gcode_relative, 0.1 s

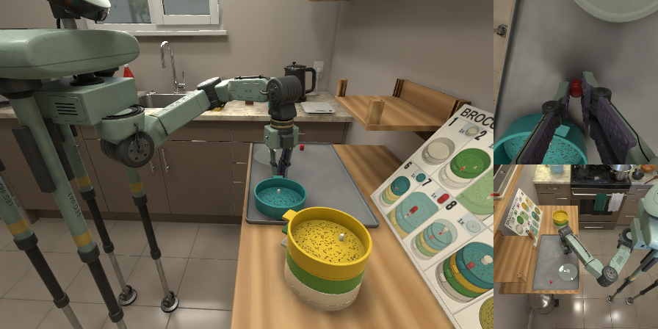R 663 79 32, 0 0 -100, 86 50 0, 14. Base. Camera 694 -577 414, -17 86 -48, 98 19 -1

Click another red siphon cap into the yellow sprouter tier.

G91 G1 X0.0 Y0.0 Z6.6 A0.0 B0.0 C0.0 S0.0
